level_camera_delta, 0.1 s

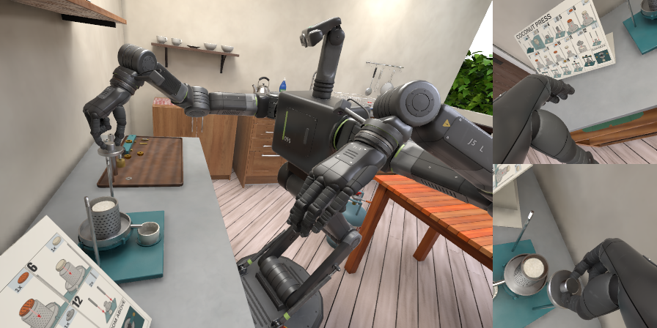R -319 250 571, 1 100 1, -57 1 -82, 9, tips 15 30 124, 16 64 125, 7 45 62, -10 43 56, -22 42 50. L 162 241 345, 0 100 0, 87 0 49, 96, tips 15 12 123, 21 -106 124, 4 -106 125, -13 -107 122, -28 -104 102. Base. Camera 535, 5 42 91, 99 -13 0

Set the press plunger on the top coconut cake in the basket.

R502525451499500501491t501511497i501489497m500500500r500500500l500500500 L500500500 B500500500
